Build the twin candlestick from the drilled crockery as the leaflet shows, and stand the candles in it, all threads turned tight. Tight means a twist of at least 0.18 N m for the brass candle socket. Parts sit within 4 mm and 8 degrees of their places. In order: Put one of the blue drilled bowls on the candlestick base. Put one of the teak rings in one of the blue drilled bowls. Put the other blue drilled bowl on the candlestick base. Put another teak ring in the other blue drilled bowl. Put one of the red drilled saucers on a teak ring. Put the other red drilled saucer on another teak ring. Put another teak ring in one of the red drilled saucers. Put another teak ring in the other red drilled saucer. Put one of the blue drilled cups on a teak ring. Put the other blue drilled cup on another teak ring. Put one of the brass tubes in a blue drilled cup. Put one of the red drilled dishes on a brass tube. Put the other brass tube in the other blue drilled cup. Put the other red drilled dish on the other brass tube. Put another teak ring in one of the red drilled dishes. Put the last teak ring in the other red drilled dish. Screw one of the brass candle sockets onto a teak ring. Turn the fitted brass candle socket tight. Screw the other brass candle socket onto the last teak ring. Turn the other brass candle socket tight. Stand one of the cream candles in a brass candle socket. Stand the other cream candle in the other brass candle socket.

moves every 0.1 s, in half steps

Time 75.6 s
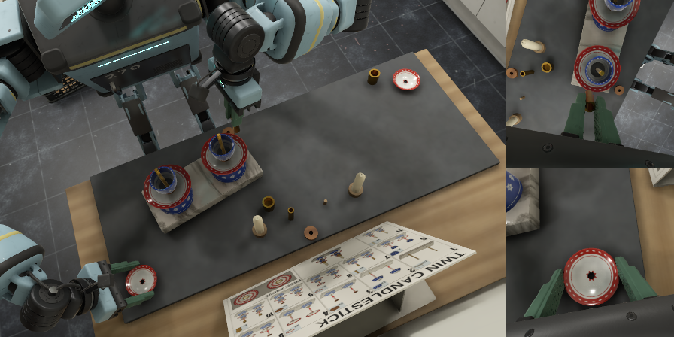C564 R423723294554577535553500415068e339665328 L477668363486599491447500585013e538647414

L456484504
L477492497501498502500
hold
L500500500
hold
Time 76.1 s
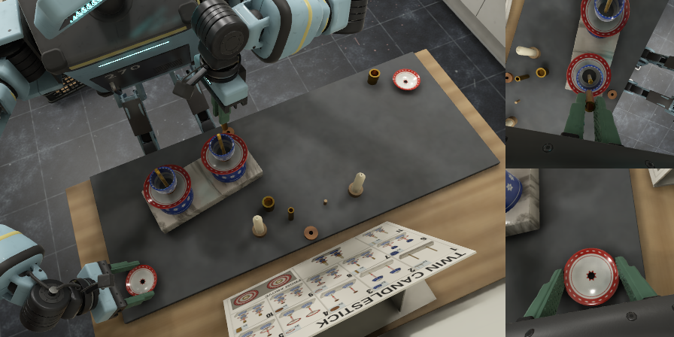C564 R423723294554577535553500415068e339665328 L473667363485599491446500584013e536645411

L497500499
L485500491
L475502483
L481508486
L491512495
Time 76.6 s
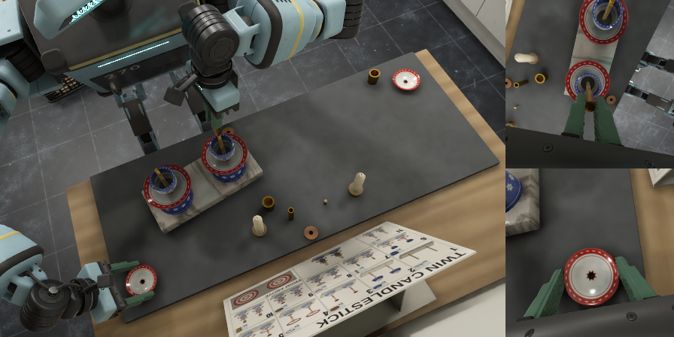C564 R423723294554576535553500415068e339665328 L469668360486599491446500584013e533645408

L500518500
L501522502
L500516500
hold
hold
hold
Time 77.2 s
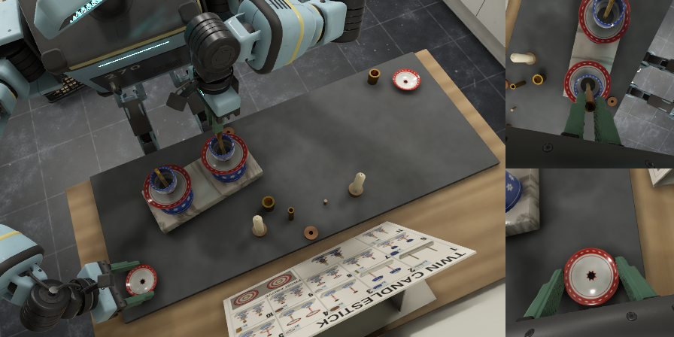C564 R423723294554577535553500415068e339665328 L469672360485599491446500584013e534647408

L500516500e504500505
L500534500
L500556500
R500502500 L500570500
L500564500
